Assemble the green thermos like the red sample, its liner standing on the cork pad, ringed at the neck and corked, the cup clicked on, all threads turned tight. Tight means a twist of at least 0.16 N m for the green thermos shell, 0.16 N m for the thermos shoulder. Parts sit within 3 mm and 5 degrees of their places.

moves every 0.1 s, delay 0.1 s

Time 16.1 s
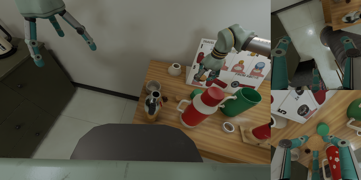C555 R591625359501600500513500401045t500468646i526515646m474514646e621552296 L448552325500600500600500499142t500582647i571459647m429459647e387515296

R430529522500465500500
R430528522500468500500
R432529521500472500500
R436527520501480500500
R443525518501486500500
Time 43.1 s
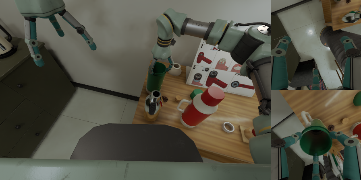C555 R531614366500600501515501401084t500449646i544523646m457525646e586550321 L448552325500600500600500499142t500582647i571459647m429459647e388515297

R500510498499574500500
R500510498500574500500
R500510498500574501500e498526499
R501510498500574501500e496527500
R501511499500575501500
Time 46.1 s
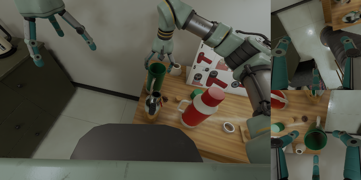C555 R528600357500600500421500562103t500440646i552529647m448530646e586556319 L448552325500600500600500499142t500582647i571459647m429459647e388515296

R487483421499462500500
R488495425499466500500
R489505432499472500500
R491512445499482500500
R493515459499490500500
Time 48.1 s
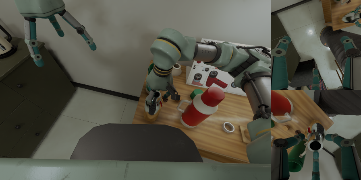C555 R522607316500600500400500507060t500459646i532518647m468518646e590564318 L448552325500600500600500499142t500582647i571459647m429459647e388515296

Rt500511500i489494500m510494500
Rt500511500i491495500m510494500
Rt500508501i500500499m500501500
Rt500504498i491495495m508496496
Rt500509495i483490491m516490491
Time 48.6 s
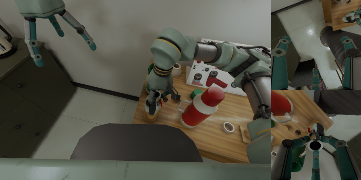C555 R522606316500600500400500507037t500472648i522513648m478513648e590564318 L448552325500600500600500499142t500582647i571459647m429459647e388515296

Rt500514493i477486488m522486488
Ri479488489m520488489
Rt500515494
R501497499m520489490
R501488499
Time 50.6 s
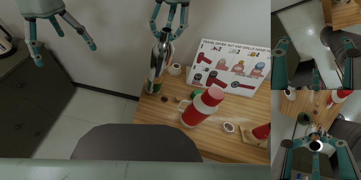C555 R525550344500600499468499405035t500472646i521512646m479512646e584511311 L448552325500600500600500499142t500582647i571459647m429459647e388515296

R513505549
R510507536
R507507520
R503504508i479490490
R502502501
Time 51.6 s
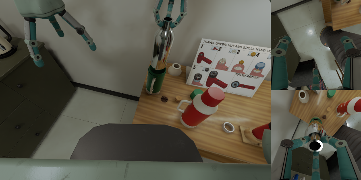C555 R530553365500600500477500403035t500472646i521512646m479512646e576511314 L448552325500600500600500499142t500582647i571459647m429459647e388515296

R501511499
R501513498
R501518498
R501525498
R501537498
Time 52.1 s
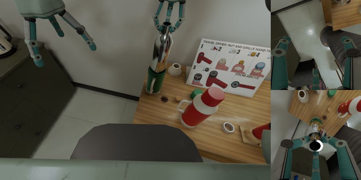C555 R530559365500600500477500403035t500472646i521512646m479512646e577514315 L448552325500600500600500499142t500582647i571459647m429459647e388515296

R501548498
R501557498e510544511
R500561498e510547509
R501559498501500501500
R500553498
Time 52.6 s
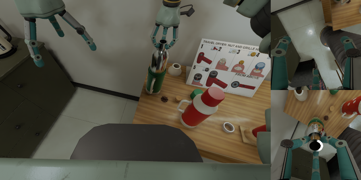C555 R530582365500600500477500403035t500472646i521512646m479512646e583533319 L448552325500600500600500499142t500582647i571459647m429459647e388515296

R500543498
R500535498
R501525499
R501518499
R501511499
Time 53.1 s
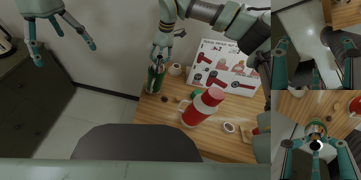C555 R530599365500600500477500403035t500472646i521512646m479512646e585542320 L448552325500600500600500499142t500582647i571459647m429459647e388515296

R500507498
R500503498
hold
hold
R501500499
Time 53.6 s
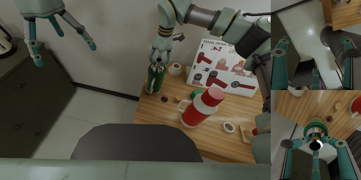C555 R530602365500600501477501403035t500472646i521512646m479512646e585544320 L448552325500600500600500499142t500582647i571459647m429459647e388515296

hold
hold
Rt500508497i489495496m510495496
R500499498t500499500i499500500m501500500
R500498498t500498500i501501500m499501500
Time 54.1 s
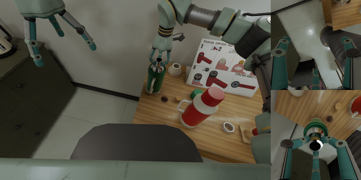C555 R530602365500600501477500403035t500472646i521512646m479512646e585544320 L448552325500600500600500499142t500582647i571459647m429459647e388515296

R500496498t500498500i502501500m498501500
R501488499t500497500i503502500m497502500
R502477498500499500500t500493500i509505500m492505500
R509468497500496500500t500485500i516509500m485508500
R520466494500491500500t500484500i516509500m484509500
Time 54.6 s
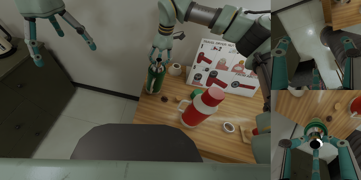C555 R530599365500600500477500403046t500467646i525515647m474515647e585542320 L448552325500600500600500499142t500582647i571459647m429459647e388515296

R540479490500483500500t500490500
R558495486500475500500
R570513483499467499500
R572523481500462500500
R570531480500458500500
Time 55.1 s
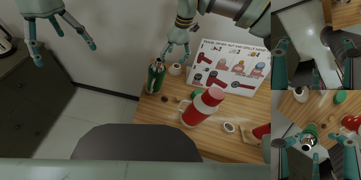C555 R550594361500600500509500400080t500452646i541524647m458524647e603537310 L448552325500600500600500499142t500582647i571459647m429459647e388515296

R567535478500456500500
R563539476500454499500
R559542473500454499500
R555545470500455499500
R552546466500457500500
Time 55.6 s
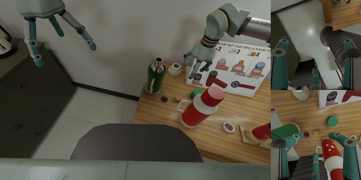C555 R577610352500600500568500426080t500452646i541524647m458524647e623544295 L448552325500600500600500499142t500582647i571459647m429459647e387515296

R549546461500461500500
R547545457500466500500
R545543453500474500500
R544541451500482500500
R544538448500490500500
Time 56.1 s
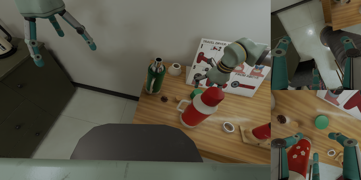C555 R596628337500600500594500466080t500452646i541524647m458524647e634550280 L448552325500600500600500499142t500582647i571459647m429459647e387515296

R544535447
R544533445
R544531445
R541529448
R536526453
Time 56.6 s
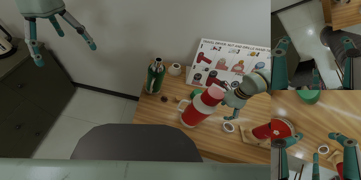C555 R615644315500600500597501475080t500452646i541524647m458524647e643555257 L448552325500600500600500499142t500582647i571459647m429459647e387515296

R529520463
R522516472
R513510483
R506505490
R501501496500500499500
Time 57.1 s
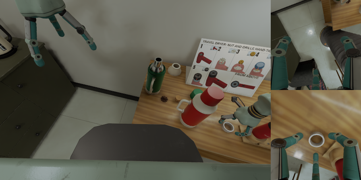C555 R627653300499600500597501475080t500452646i541524647m458524647e645555244 L448552325500600500600500499142t500582647i571459647m429459647e387515297

hold
hold
hold
hold
hold
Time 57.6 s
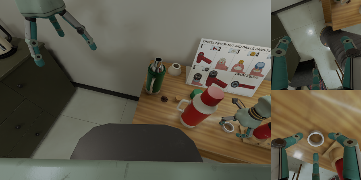C555 R628654299500600500597500475080t500452646i541524647m458524647e645556243 L448552325500600500600500499142t500582647i571459647m429459647e387515297

R499498500
R498498500
hold
hold
hold
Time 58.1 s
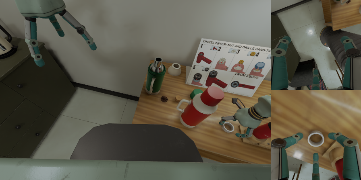C555 R628654299500600500597500475080t500452646i541524647m458524647e645556243 L448552325500600500600500499142t500582647i571459647m429459647e387515297

R498506499t500503500i497498500m503498500
R498514499t500505500i496497500m504498500
R499517499t500505500i496498500m504498500
R499515500t500505500i495498500m504498500
Rt500505500i495498500m504498500
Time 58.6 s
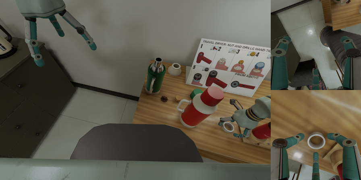C555 R627658300500600500597500475072t500456646i538522647m461522647e645557246 L448552325500600500600500499142t500582647i571459647m429459647e387515297

R499503499t500505500i495497500m504498500
Rt500505500i495497500m504498500
Rt500505500i495497500m504497500
Rt500505500i495497500m504497500
Rt500505500i495497500m504497500
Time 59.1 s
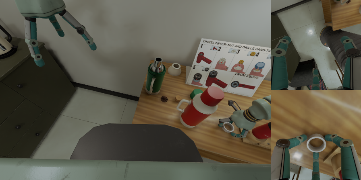C555 R627660300500600500597500475056t500465646i530518647m467519647e645557247 L448552325500600500600500499142t500582647i571459647m429459647e387515297

Rt500505500i495497500m505498500
Rt500505500i495497500m505498500
Rt500502499i496497498m504498499
Rt500506498i490494496m509494497
Rt500510496i485491493m514491494
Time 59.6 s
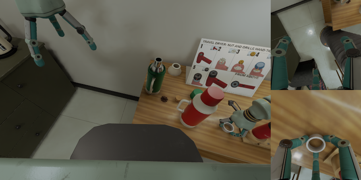C555 R627660300500600500597500475049t500468647i527516647m470517647e645557247 L448552325500600500600500499142t500582647i571459647m429459647e387515297

Rt500511496
Rm514493495
Ri486493495
R499494499
R499485499
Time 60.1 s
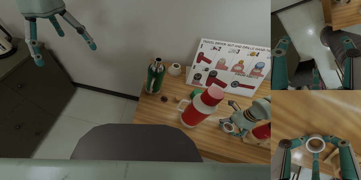C555 R627660300500600500597500475047t500469646i526515646m471516646e645557247 L448552325500600500600500499142t500582647i571459647m429459647e387515297

R499472497
R499460494
R498455493
R498456494
R498467499
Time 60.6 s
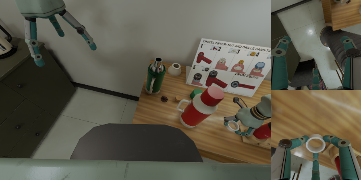C555 R627649298500600500597500474047t500469646i526515646m471516646e645554240 L448552325500600500600500499142t500582647i571459647m429459647e387515297

R500484504
R500496506
R500502504
hold
R499499499
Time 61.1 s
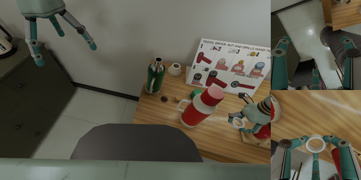C555 R627642300500600500597500475047t500469646i526515646m471516646e646553238 L448552325500600500600500499142t500582647i571459647m429459647e387515297

hold
hold
hold
B498498505
B495494514
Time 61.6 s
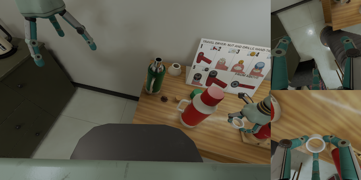C555 R627642300500600500597500475047t500469646i526515646m471516646e646553238 L448552325500600500600500499142t500582647i571459647m429459647e387515297

B492489525
B489484536
B486479546
B483475555
B481471562
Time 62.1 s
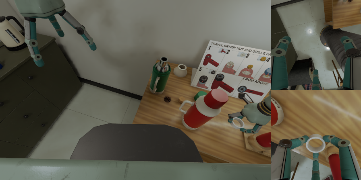C555 R628642299500600500597500475047t500469646i526515646m471516646e646553237 L448552325500600500600500499142t500582647i571459647m429459647e388515296

B480468569
B478466575
B477464580
B476462583
B476461585
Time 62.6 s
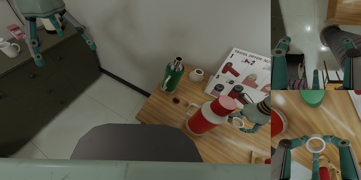C555 R627642300500600500597500475047t500469646i526515646m471516646e646553238 L448552325500600500600500499142t500582647i571459647m429459647e387515297

B475461585
B476462583
B476463580
B478465577
B479467572
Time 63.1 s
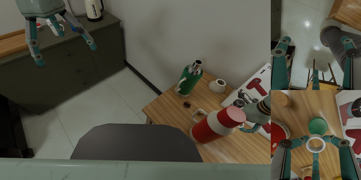C555 R627642300500600500597500475047t500469646i526515646m471516646e646553239 L448552326500600500600500499142t500582647i571459647m429459647e387515297

B481470565
B483474557
B485478549
B488483539
B491487529
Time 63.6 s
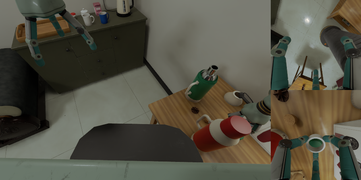C555 R627642300500600500597500475047t500469646i526515646m471516646e645553239 L447552326500600500600500499142t500582647i571459647m429459647e387515297

B494492518
hold
hold
hold
hold
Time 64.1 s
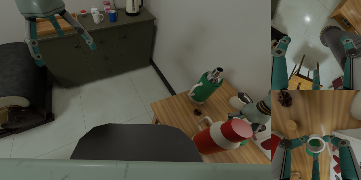C555 R627642300500600500597500475047t500469646i526515646m471516646e645553239 L447552326500600500600500499142t500582647i571459647m429459647e387515297

hold
hold
R499487499
R498473500
R496454502500502500500
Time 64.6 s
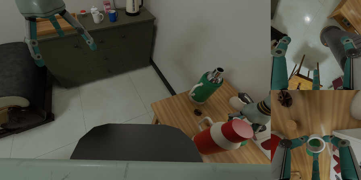C555 R627642300500600500597500475047t500469646i526515646m471516646e645553238 L448552325500600500600500499142t500582647i571459647m429459647e387515297

R494442505500504500500
R490432513500506500500
R485428521500508500500
R481428530500509500500i487492495m513492495
R479431537500510500500
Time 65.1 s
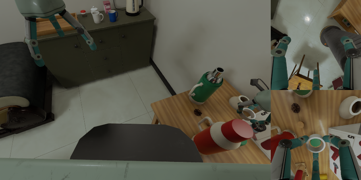C555 R624615305500600501595500468047t500469646i526515646m471516646e646551239 L448552325500600500600500499142t500582647i571459647m429459647e387515297

R477437545500511500500
R474443551499511500500e487483565
R470455558499511500500
R467467562500510500500
R466484561500508500500
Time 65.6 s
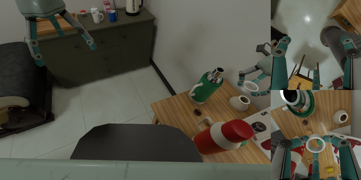C555 R614591326500600500588500453047t500469646i526515646m471516646e640544265 L448552325500600500600500499142t500582647i571459647m429459647e387515297

R467497556501506500500
R472507545500504499500
R479510533
R487508519
R494505508
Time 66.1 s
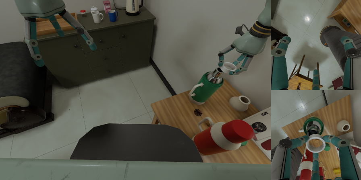C555 R602591345500600499585499447047t500469646i526515646m471516646e632543282 L448552325500600500600500499142t500582647i571459647m429459647e387515296

hold
R499500499
R499499499501500500500
hold
hold
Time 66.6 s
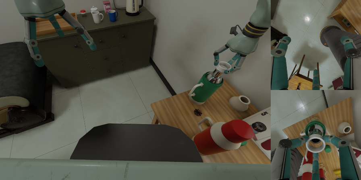C555 R601593348501600500585499447047t500469646i526515646m471516646e630544285 L448552325500600500600500499142t500582647i571459647m429459647e387515296

hold
hold
R500501499500500501500
R500504500
R500508501
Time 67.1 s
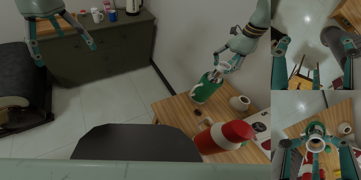C555 R601593348500600500585500447047t500469646i526515646m471516646e630544284 L448552325500600500600500499142t500582647i571459647m429459647e387515296

R500510500
R499513500
R499516499
R499517499
R499517498
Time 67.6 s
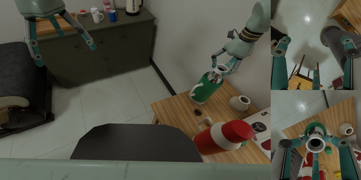C555 R601599349500600500585500447047t500469646i526515646m471516646e631548284 L448552325500600500600500499142t500582647i571459647m429459647e387515296

R499513498
R499510499
R500505499
hold
hold
